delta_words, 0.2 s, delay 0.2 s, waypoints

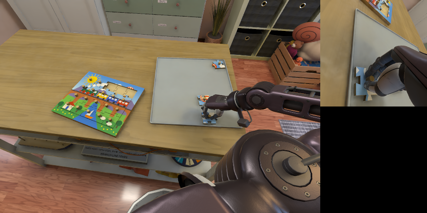R 186 508 312, 0 100 0, -84 0 54, 6, tips 13 29 104, 20 47 106, 5 49 105, -8 34 55, -18 33 49. Base. Head -34 55. Camera 534, 0 82 57, 100 0 0

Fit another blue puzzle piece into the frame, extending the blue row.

R right 0 cw 1 close 6t500504499i499496498m500499501r500500497l501500498 B500500500 E503499
